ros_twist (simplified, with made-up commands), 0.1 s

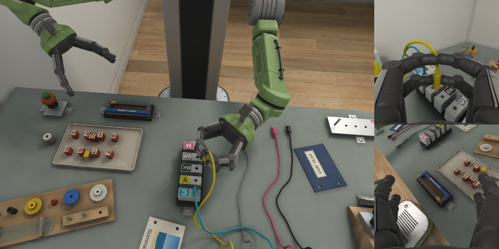R 362 -333 151, 54 62 -57, 65 -74 -18, 126, tips 18 -74 147, 18 74 147, -18 74 147, -18 -74 147. L 630 -50 129, 62 -79 -1, -79 -62 2, 0, tips 19 6 129, 18 -3 129, -18 -10 128, -18 12 129. Base. Camera 859 -98 625, -55 3 -84, 7 100 -1

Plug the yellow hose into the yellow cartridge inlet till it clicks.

right_twist: {linear: {x: 0.000, y: 0.000, z: 0.000}, angular: {x: 0.00, y: 0.00, z: 0.00}}
right_gripper: {position: 0.126}
right_thumb: {thumb_x: 0.000, thumb_y: 0.000, thumb_z: 0.000}
right_index: {index_x: 0.000, index_y: 0.000, index_z: 0.000}
right_middle: {middle_x: 0.000, middle_y: 0.000, middle_z: 0.000}
right_ring: {ring_x: 0.000, ring_y: 0.000, ring_z: 0.000}
left_twist: {linear: {x: 0.086, y: -0.061, z: -0.072}, angular: {x: 0.01, y: -0.14, z: 0.38}}
left_gripper: {position: 0.000}
left_thumb: {thumb_x: 0.000, thumb_y: 0.000, thumb_z: 0.000}
left_index: {index_x: 0.000, index_y: 0.000, index_z: 0.000}
left_middle: {middle_x: 0.000, middle_y: 0.000, middle_z: 0.000}
left_ring: {ring_x: 0.000, ring_y: 0.000, ring_z: 0.000}
cmd_vel: {linear: {x: 0.000, y: 0.000}, angular: {z: 0.00}}
